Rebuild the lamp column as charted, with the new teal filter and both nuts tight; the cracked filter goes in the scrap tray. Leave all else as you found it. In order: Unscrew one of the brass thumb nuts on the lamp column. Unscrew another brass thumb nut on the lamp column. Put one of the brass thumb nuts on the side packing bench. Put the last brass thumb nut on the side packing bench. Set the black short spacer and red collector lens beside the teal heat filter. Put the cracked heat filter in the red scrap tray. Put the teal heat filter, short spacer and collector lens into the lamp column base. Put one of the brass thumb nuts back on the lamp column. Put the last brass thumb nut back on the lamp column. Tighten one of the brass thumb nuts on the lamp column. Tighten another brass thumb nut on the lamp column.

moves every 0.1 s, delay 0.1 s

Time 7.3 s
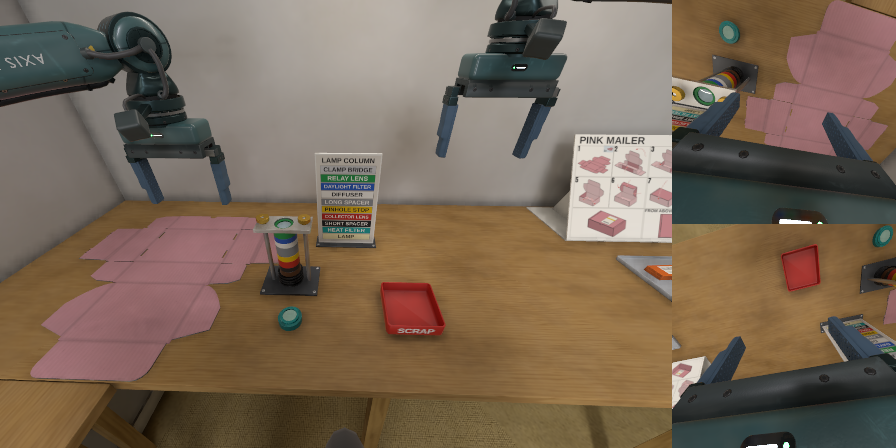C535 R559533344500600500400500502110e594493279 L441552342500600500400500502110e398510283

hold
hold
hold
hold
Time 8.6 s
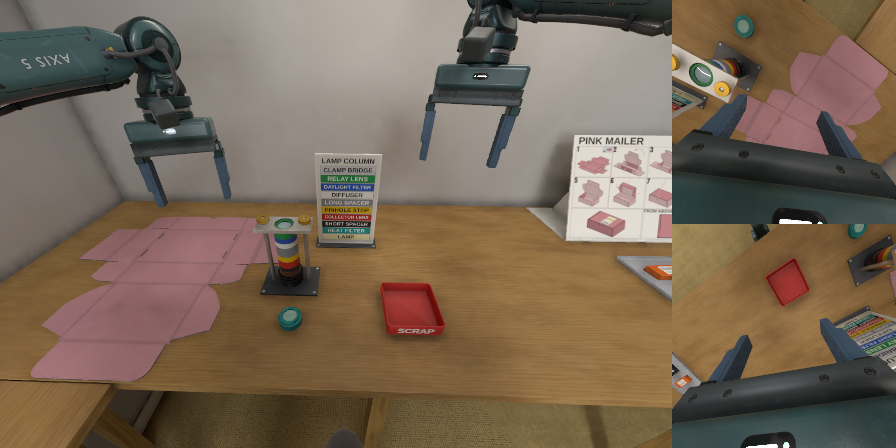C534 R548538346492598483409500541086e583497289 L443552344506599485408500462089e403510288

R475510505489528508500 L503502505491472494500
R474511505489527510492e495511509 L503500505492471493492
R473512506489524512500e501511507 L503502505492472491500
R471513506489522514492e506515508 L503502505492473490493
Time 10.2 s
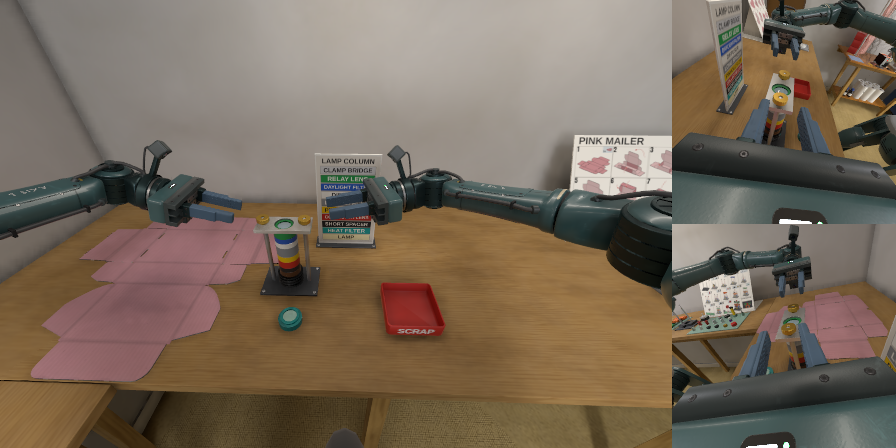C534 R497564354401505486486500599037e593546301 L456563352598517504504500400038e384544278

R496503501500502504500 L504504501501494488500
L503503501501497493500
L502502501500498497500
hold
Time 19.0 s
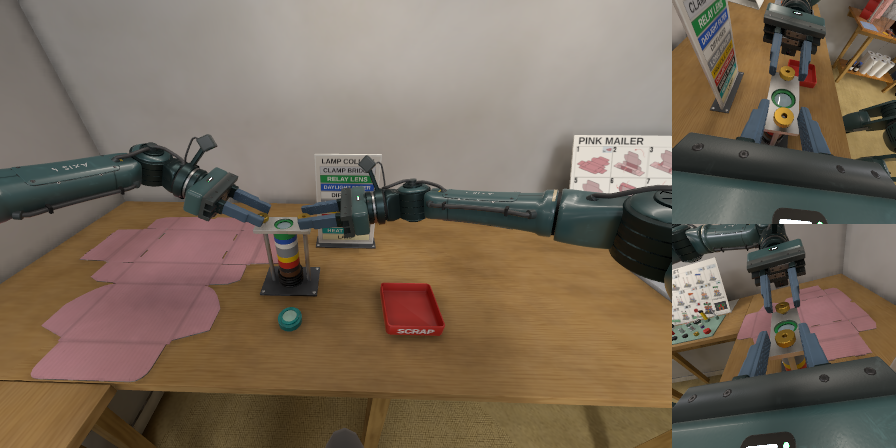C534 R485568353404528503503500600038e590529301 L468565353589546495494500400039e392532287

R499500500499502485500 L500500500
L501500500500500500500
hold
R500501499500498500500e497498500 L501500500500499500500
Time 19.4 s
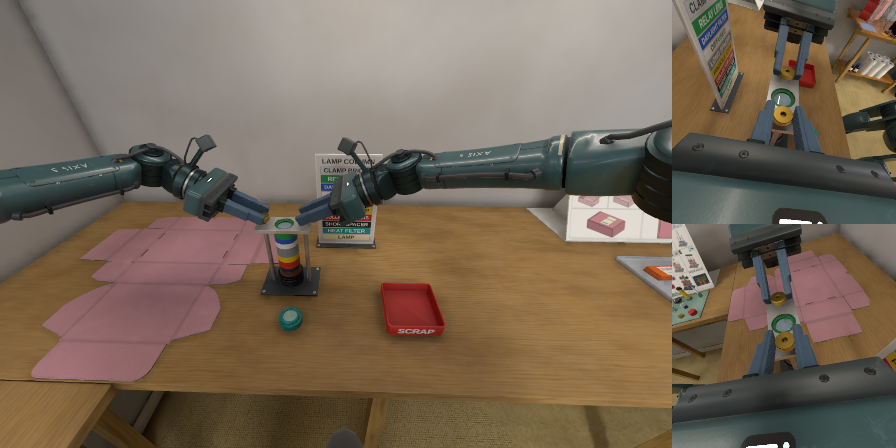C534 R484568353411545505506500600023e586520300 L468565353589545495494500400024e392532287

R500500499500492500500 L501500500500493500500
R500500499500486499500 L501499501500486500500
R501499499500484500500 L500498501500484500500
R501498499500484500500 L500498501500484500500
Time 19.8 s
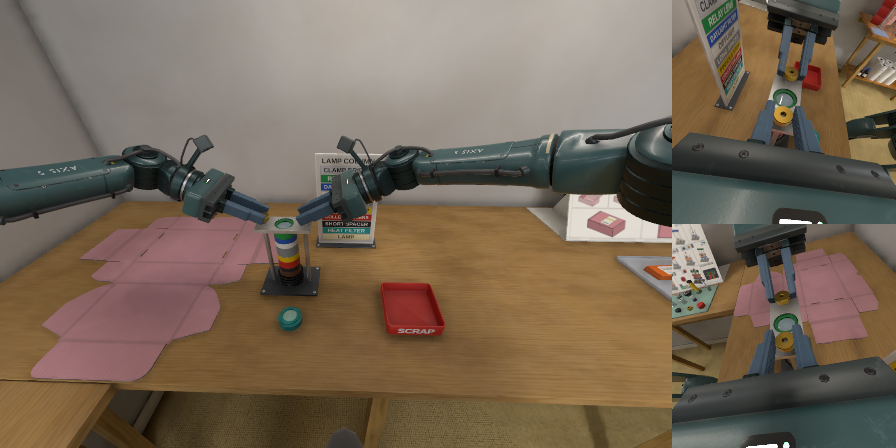C534 R484567353412546492491500600023e581523302 L468564353589546507508500400024e387531281

R501498499500483500500 L500498501500483500500
R501498499500484500500 L500498501501484500500
R501498500500491500500 L500498501500491500500
R501497500 L500497500500497500500
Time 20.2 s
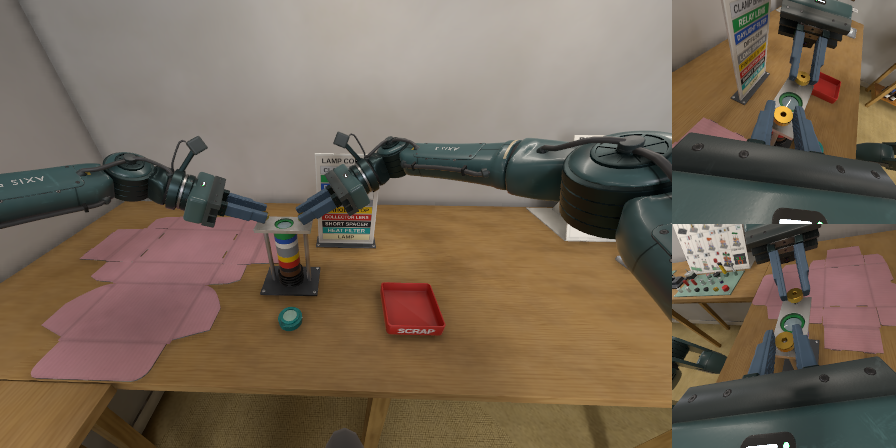C534 R484567352416546472468500595023e571528305 L469564354585545528531500405024e383530275

R501498500 L500497500
hold
hold
hold
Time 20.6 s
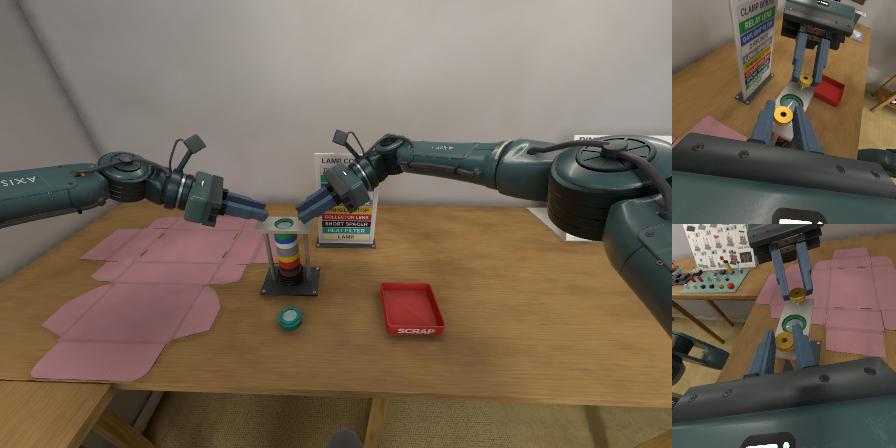C534 R484566352416546471468500595023e571528305 L468563354584546529532500405024e383529275

R501495500 L500496500
R502492501 L499493500500501500500
R507494502500504500500 L495494500500505500500
R514498504500509500500 L489499500500510500500
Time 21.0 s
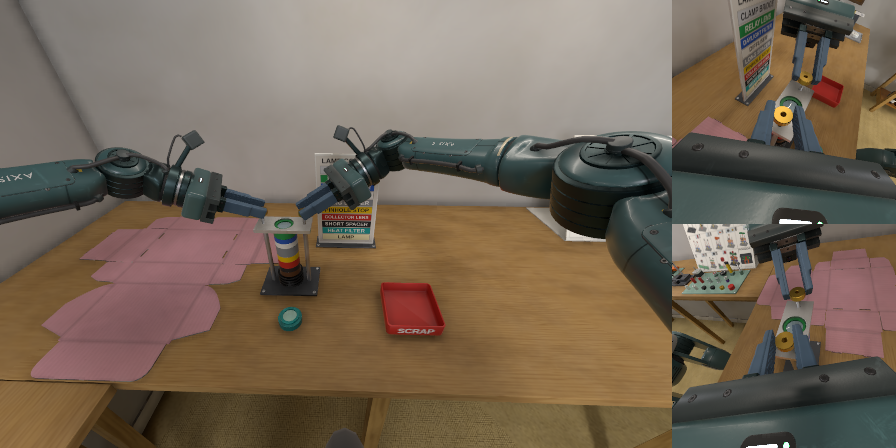C534 R485564352415546473470500595023e573526305 L467561354585546526529500404024e383529275

R525501508500515500500e536487488 L481504500500516500500
R531504509500520500500e542486484 L475507500500521500500
R529513508500518501500e537495486 L478516499500519499500e512508518
R521524506500513500500 L487528499500512500500
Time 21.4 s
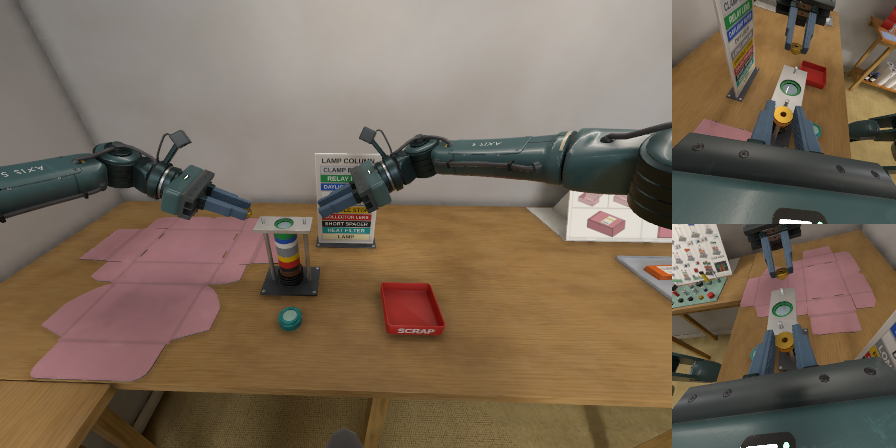C534 R497567356411545496495500600023e589522299 L458565354589545503503501400024e387533281

R511537504500507500500 L493540500500506500500
R504546502500502500500 L498547499
R500550501 L500549500
R500549501e495529506 L500548500500500501500
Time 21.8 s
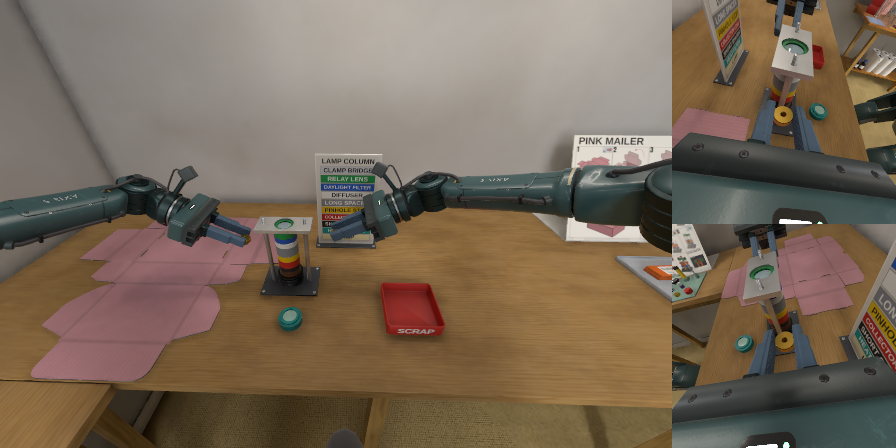C534 R500585357411545502502500600023e593533300 L456584354590545498497500400024e389541284

R500550500e493531506 L500548499
R500546500e494530505 L500544499e507517506
R500539500e494525503 L500537499e507515505
R500528500 L500526500e506510504
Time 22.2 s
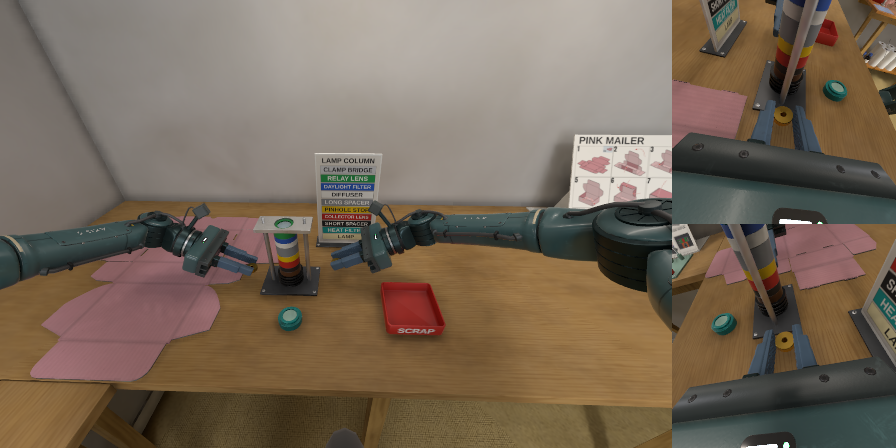C534 R500606357411545501502500600023e589545302 L456603353589545498497500400024e392550287

R500518500 L500517500e504506502
R501510500500501500519 L500509500500500500518e502505501
L500504500
R500501500
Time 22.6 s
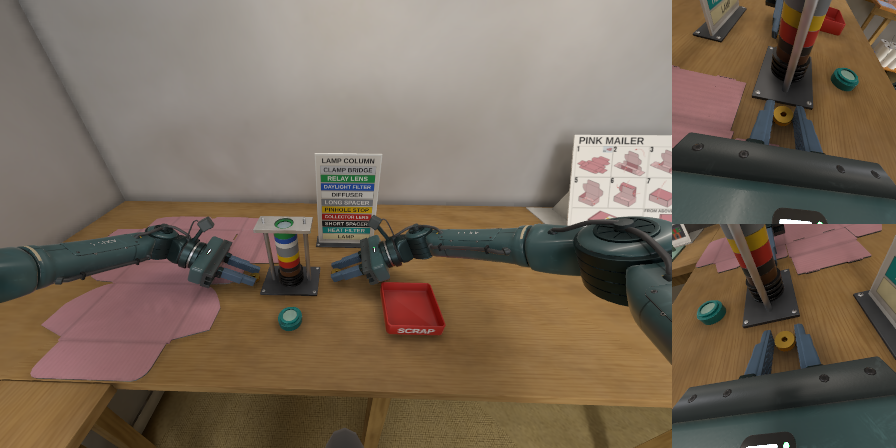C534 R500611357411545502502500600037e589549302 L456608354589545498497500400035e393552288

hold
R500499500 L500498500
R499494500 L500494500
R498488499500500500509 L501488500500500500509
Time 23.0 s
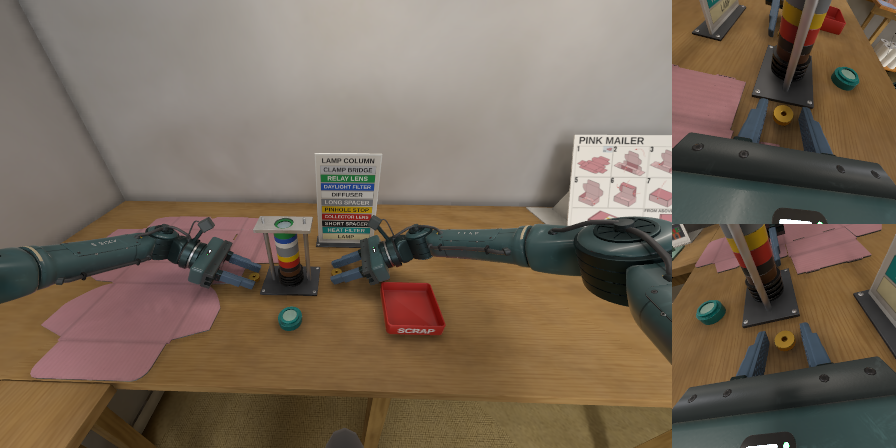C534 R500610357411545502502500600042e589548302 L456607354589545498497500400042e393551288

R494482496 L504482500
R489477493500499500515 L506477500500500500518
R486477492 L507477500
R484480491500500500505 L508480500500500500505
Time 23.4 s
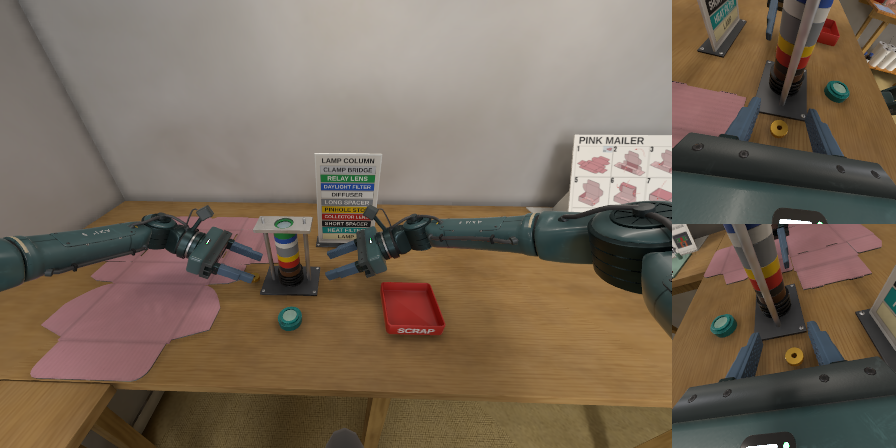C534 R496601355411545501502500600061e590542302 L459598354589545498497500400061e391547287

R488486493 L507486500
R492491496 L505491500
R496496498 L503496500
hold
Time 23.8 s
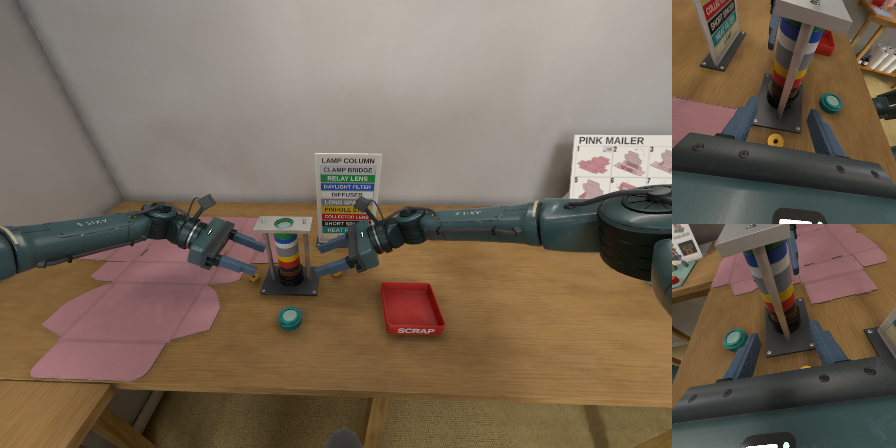C534 R492596352411546502502500600065e589539302 L461594353589545498497500400065e391545287

L500500500
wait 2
L505500500
L511501500500500500497
L520501499e506498507
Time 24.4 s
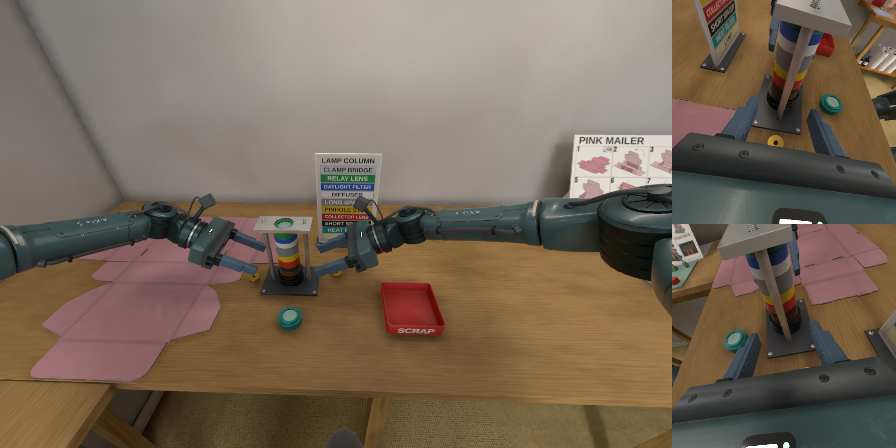C534 R492596352411545502502500600065e589539302 L463594354589545498497500400065e392545288

L526501499e508496508
L528501500
L527501499
L521501499
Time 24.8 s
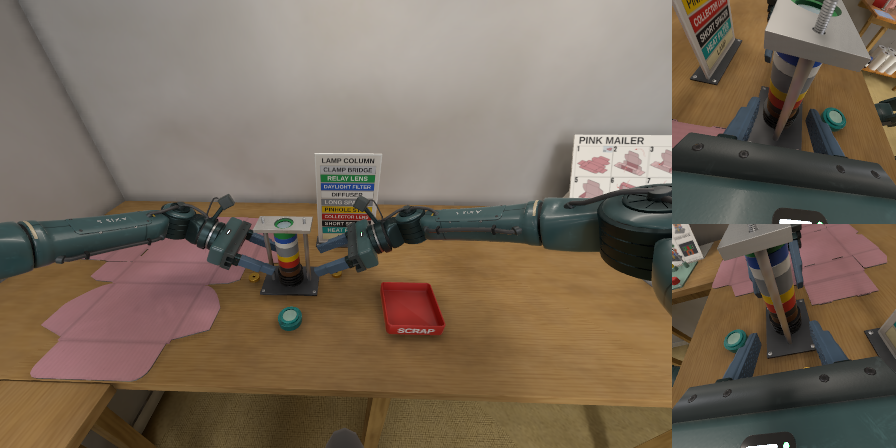C534 R492596352411545502502500600065e589539302 L474594353589545497497500400062e395544291

L514501499500499500474
L507501500
hold
hold
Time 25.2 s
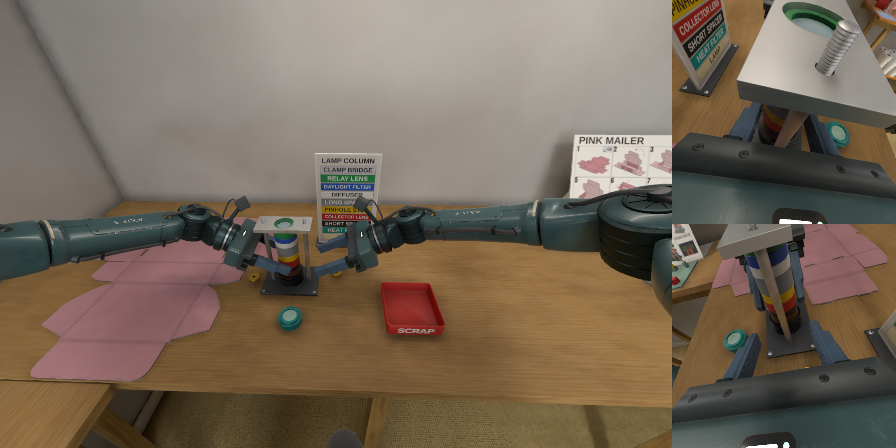C534 R492596352411545502502500600065e589539302 L479594353589545498498500400048e397545292

L500501500
hold
L500500500
L500497500
L500492500
L500485500
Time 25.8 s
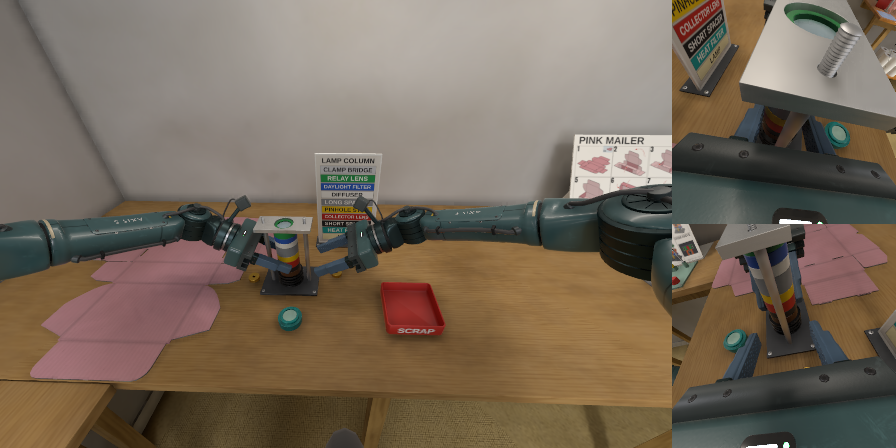C534 R492596352411545502502500600065e589539302 L479594353589546498498500400047e396544292

L500481500
L500482501
L500488501
L500493500
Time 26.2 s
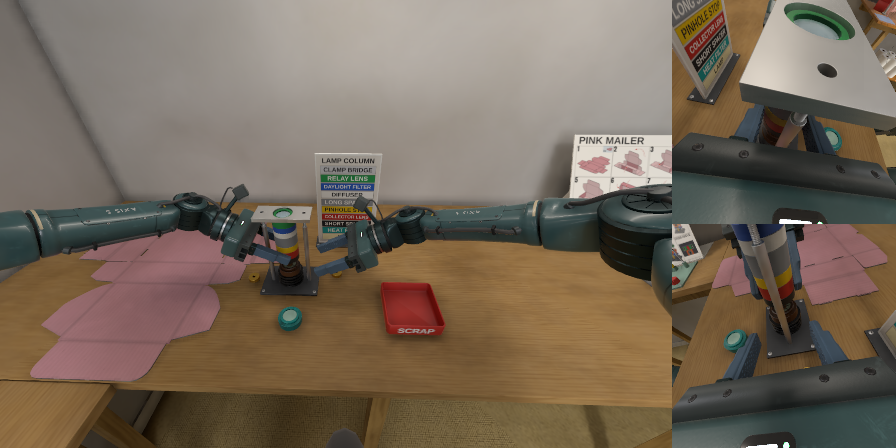C534 R492596352411545502502500600065e589539302 L479587353589546498498500400047e396541291

hold
hold
hold
R495501500 L500492500
R488503500500500500497 L500484500
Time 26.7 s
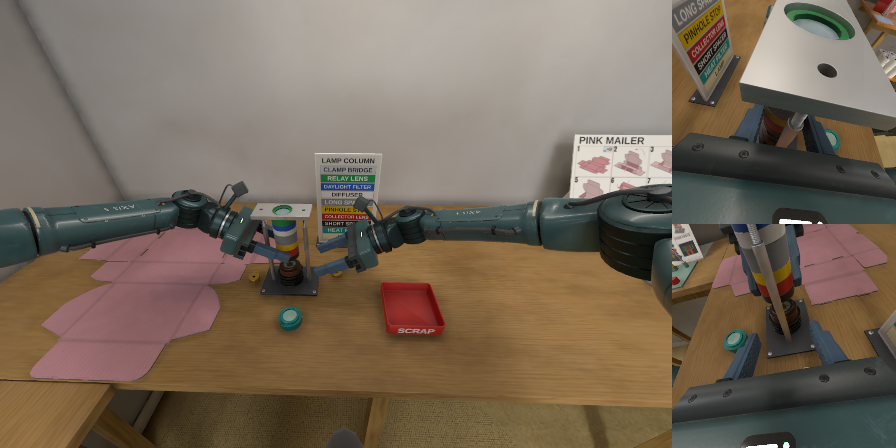C534 R492596352411545502502500600065e589539302 L479586353589546498498500400047e395540291

R481505501 L500472500e498485497
R475506501 L500461500e499481498
R472507501 L500455499e498478495
R473507501 L499454497
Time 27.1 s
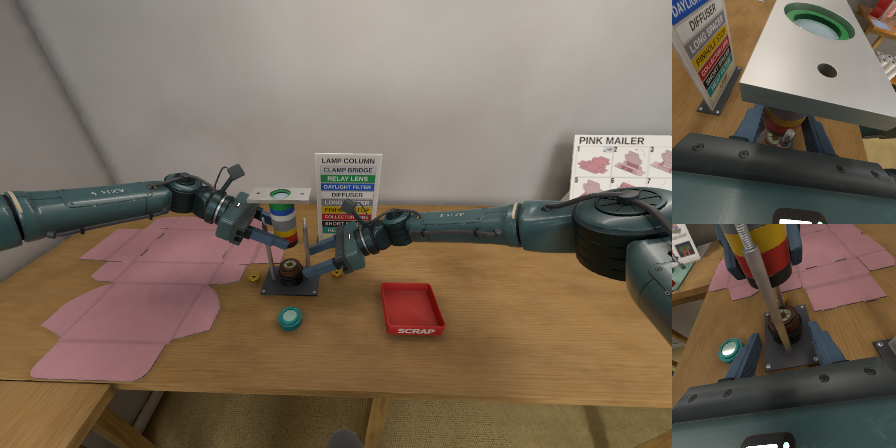C534 R483599353411545501502500600062e580542305 L479573353589546498498500400047e395533289

R479505501 L499460488500500499500
R486504500500500500474 L500471478
R493502500 L500490470
L500507466500498499500
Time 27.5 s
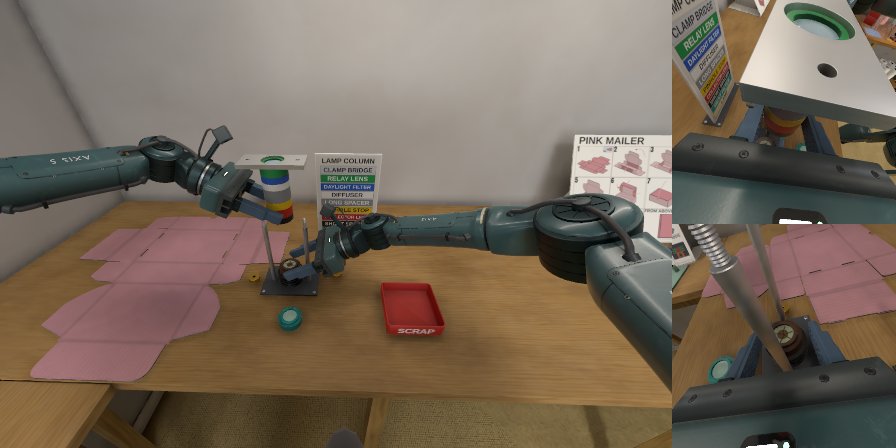C534 R474601353411545501502500600054e575544306 L479558346589545498498501400047e389528283

L501525469499496499500e482505479
L503537475500495500500e487509485
L504545479500494500500
L504549481500494500500
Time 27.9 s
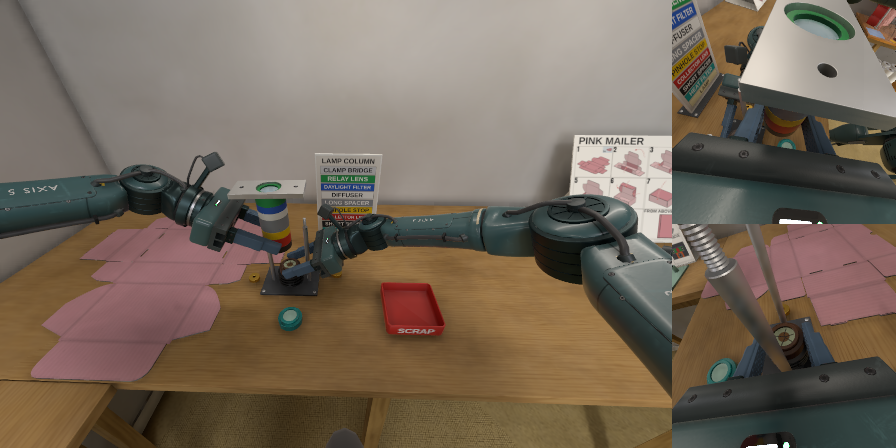C534 R474601353411545501502500600047e574544306 L480572333589545504505500400047e383533275

R500497500 L504549484500494500500
R500492500 L504547486500495500500
R500481500e501482499 L502540489500496500500
R500470499 L501531493
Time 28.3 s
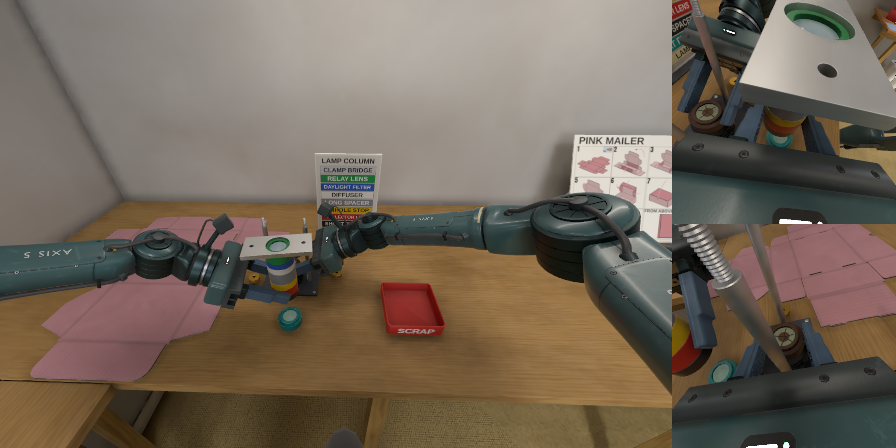C534 R474599353411545502502500600047e575540306 L482593327588545512513500401047e381542274

R500460499 L500520497500499500500
R500453500 L500512499
R500450499
R500452498
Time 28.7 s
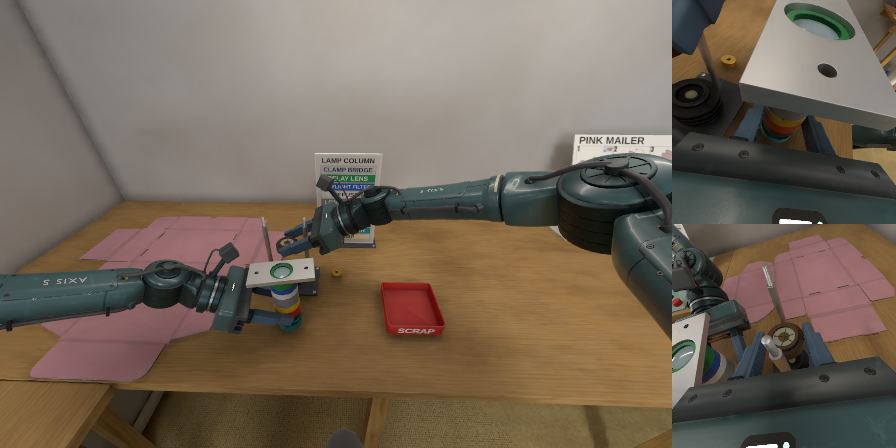C534 R474580353411546502502500600047e576527304 L482602326588545513515500401047e382546275

R505456497e504469491 L500499500
R513462494
R524475490
R534488486
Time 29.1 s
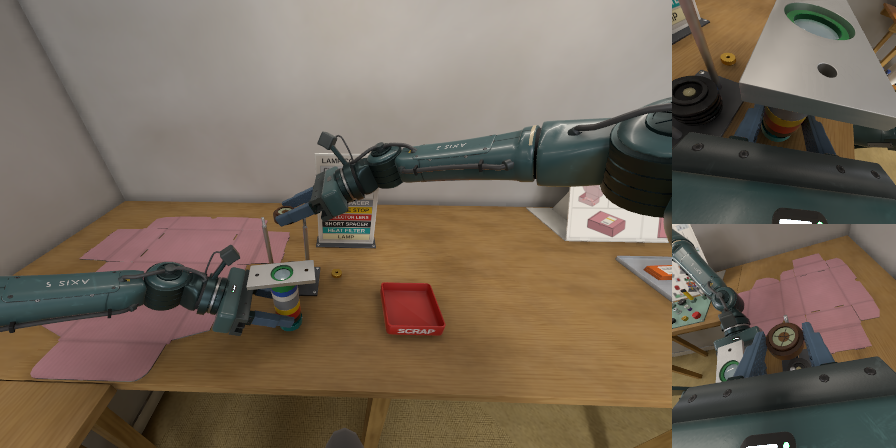C534 R478562351411546502502500600047e582515299 L482602326588545513515500401047e382546275

R540499484
R543508483
R543517484e536506483
R542525485e533510484
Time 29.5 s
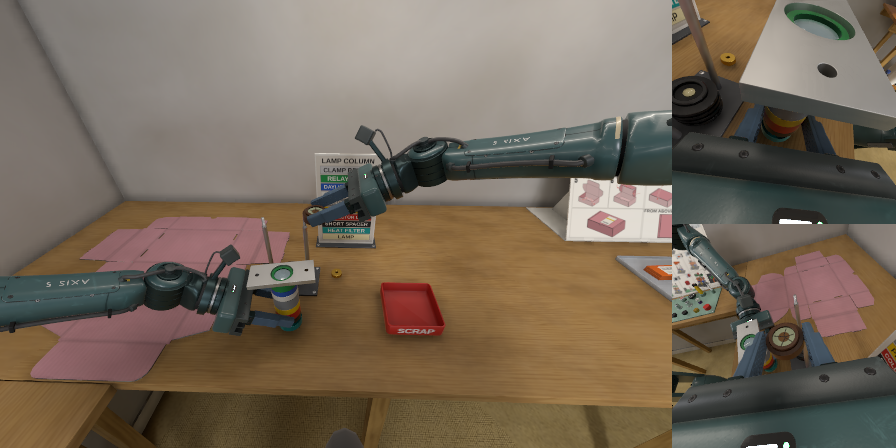C534 R497563345411545502502500600047e599516292 L482602326588545513515500401047e382546275

R540530486e531516485
R541533486e530518484
R541533486e528519483
R541534487e528524481
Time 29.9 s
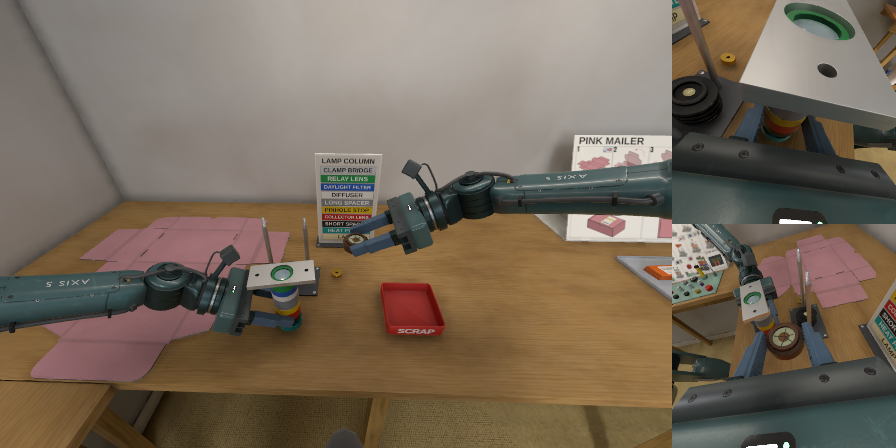C534 R515577338411545502502500600047e613524284 L482602326588545513515500401047e382546275

R539533487e526526480
R537533488e523526480
R530530490e517523484
R521527493
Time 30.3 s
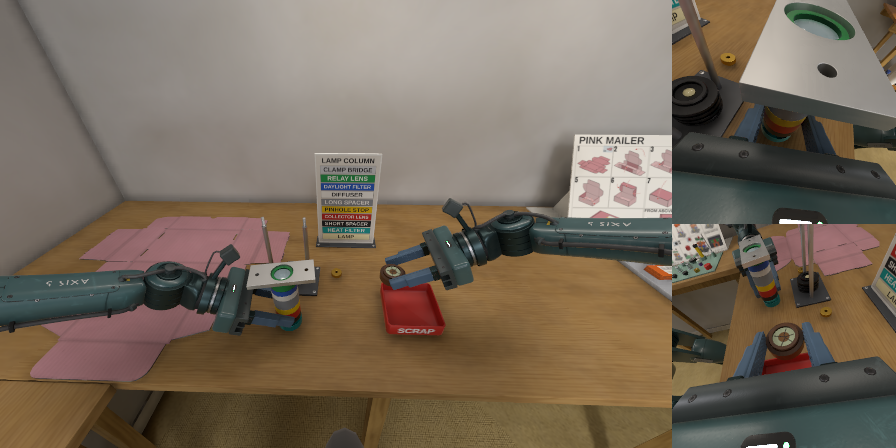C534 R532591333411545502502500600047e623535276 L482602326588545513515500401047e382545275

R511519497
R504512499
R501505500
hold
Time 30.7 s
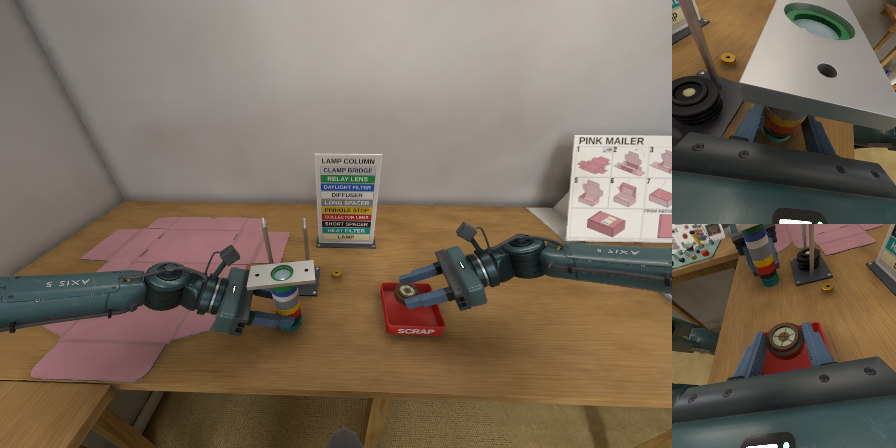C534 R536599331411545501502500600047e624539275 L482602326588545513515500401047e382546275

hold
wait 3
L500498499
R500499499
hold
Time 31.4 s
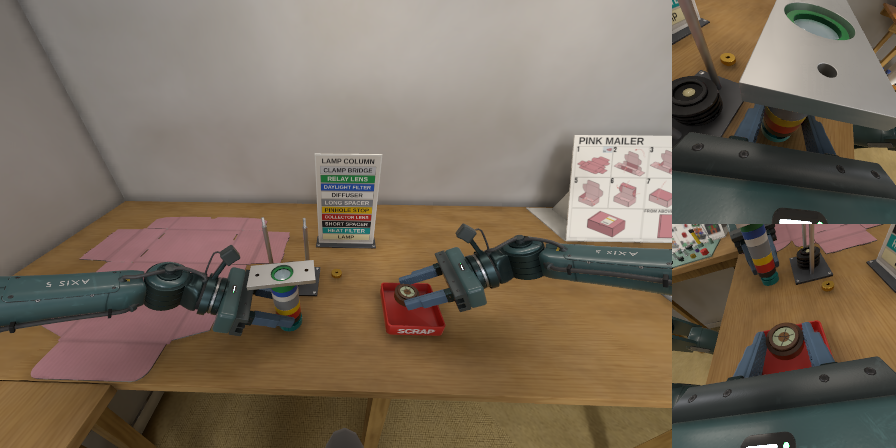C534 R536599331411546501502500600047e624539275 L483602326588545513515500401047e382546275

hold
hold
R500505500 L500499501
R500510500 L500500502
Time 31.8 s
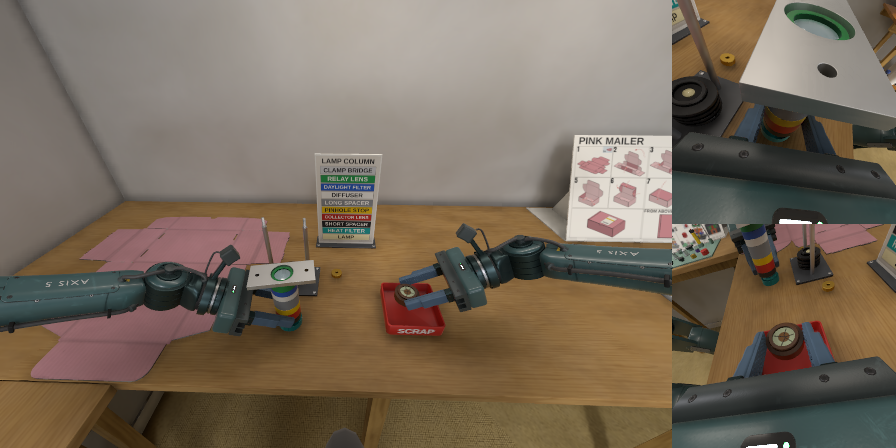C534 R536600331411546501502500600047e624539275 L482602326588545513515500401047e382546275

R500515501 L500502502
R500519502 L500504501
R500517501 L500506500
R500514500 L500506500
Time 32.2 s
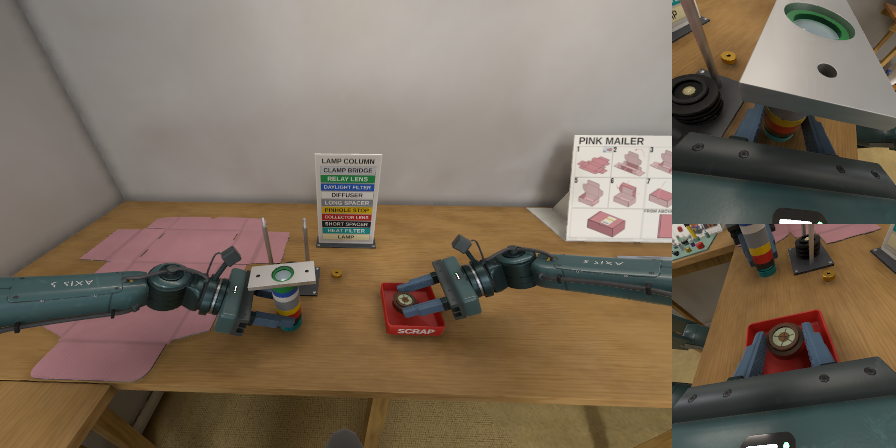C534 R536607332411545501502500600047e623543277 L483604327588545513515500401047e382547276

R500510500501501500500 L500506500
R500506500 L499507499
hold
R500501501
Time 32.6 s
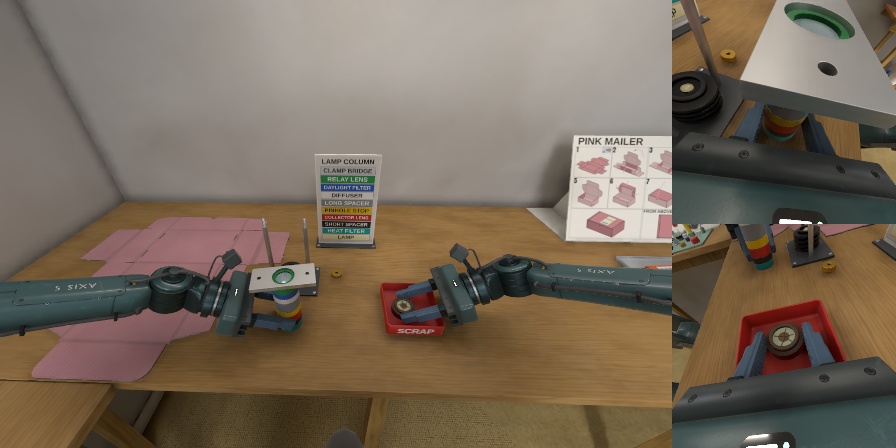C534 R536610332411545502502499600047e622545278 L482604327589544514515500401047e382548276

R500501500
hold
R500501500500500500510
R500501500500500500508 L499503499
R500500500 L500501499499500501510
L500500499
